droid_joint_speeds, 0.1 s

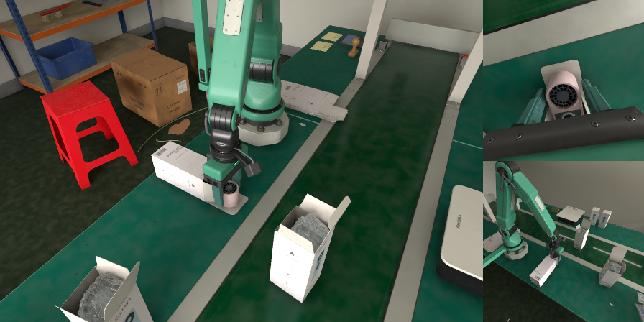R joints -15 17 135 28 -74, 304 79 779, 0 0 -100, 100 -2 0, 63. Camera 744 396 1363, -63 -40 -66, -53 85 0

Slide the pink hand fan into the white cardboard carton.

[-0.20, 0.03, -0.06, 0.03, 0.20, 0.43]
